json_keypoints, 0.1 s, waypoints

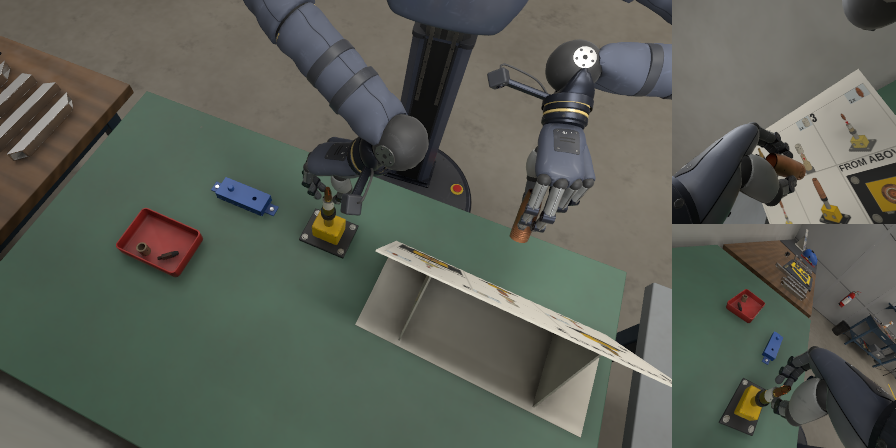R 535 -94 160, 0 0 -100, -17 -99 0, 18, tips 15 30 125, 24 63 125, 6 63 125, -10 40 63, -21 40 57. L 520 219 243, 47 6 -88, -87 -12 -47, 20, tips 14 -28 124, 24 -63 125, 6 -62 125, -10 -43 56, -22 -42 51. Camera 909 50 830, -43 -15 -89, -33 94 0
{"right": {"points": [535.8, -94.2, 280.2, 538.5, -75.2, 160.2, 532.1, -112.9, 160.2], "thumb": [14.9, 30.1, 124.6], "index": [23.8, 63.3, 125.2], "middle": [6.0, 63.3, 124.8], "ring": [-9.9, 40.4, 63.1], "little": [-21.4, 39.6, 57.0]}, "left": {"points": [463.7, 212.3, 349.0, 502.5, 217.1, 233.8, 537.2, 221.9, 252.6], "thumb": [14.3, -27.7, 123.7], "index": [24.3, -63.1, 125.0], "middle": [6.3, -61.9, 124.7], "ring": [-9.7, -42.7, 56.0], "little": [-21.9, -41.9, 51.0]}}

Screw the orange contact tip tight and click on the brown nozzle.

{"right": {"points": [535.1, -94.2, 281.6, 526.1, -77.2, 161.6, 543.2, -112.0, 161.6], "thumb": [15.1, 30.3, 124.7], "index": [23.8, 63.2, 125.2], "middle": [6.0, 63.0, 124.9], "ring": [-9.9, 40.3, 65.6], "little": [-20.8, 39.0, 59.2]}, "left": {"points": [463.2, 212.1, 350.1, 508.4, 217.6, 238.4, 529.9, 220.5, 250.0], "thumb": [16.3, -44.5, 118.8], "index": [22.1, -53.0, 122.1], "middle": [6.0, -55.6, 122.4], "ring": [-10.2, -42.3, 56.1], "little": [-21.3, -41.1, 51.7]}}
